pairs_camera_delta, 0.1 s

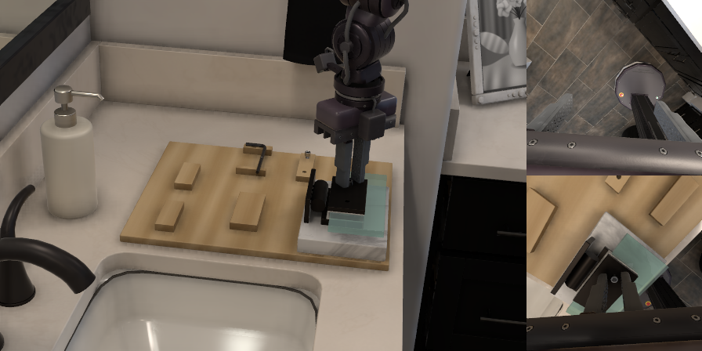R 126 0 1270, -3 87 48, 82 -25 51, 18. L 397 121 523, -3 87 49, -51 -43 74, 110. Base. Camera 697, 3 -87 -49

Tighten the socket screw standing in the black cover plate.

R: grip=-18 | L: position x=+0 y=+0 z=+0 | base forward=+0 left=+0 turn_left=+0.0
